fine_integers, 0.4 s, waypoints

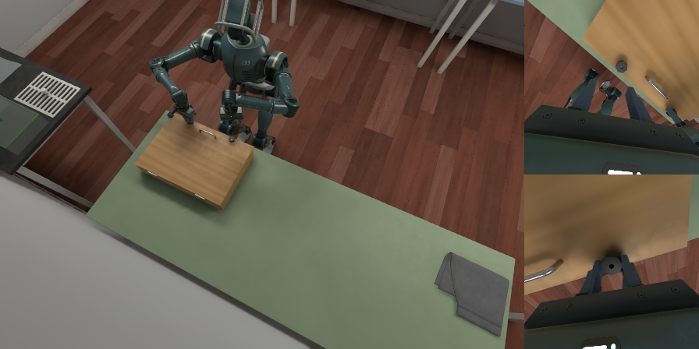R 467 -147 915, 0 0 -100, -12 -99 0, 34. L 450 153 1044, -2 -1 -100, 47 -88 0, 53. Base. Camera 1111 656 2235, -36 -19 -91, -44 90 -1
46738,-14746,91542,31313,-1858,32,3436,45013,15346,104358,30456,7616,-254,5308,0,0,0

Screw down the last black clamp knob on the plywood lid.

46744,-14763,91551,29114,-11675,-3,3139,45011,15343,104359,30456,7616,-254,5308,-2,2,0
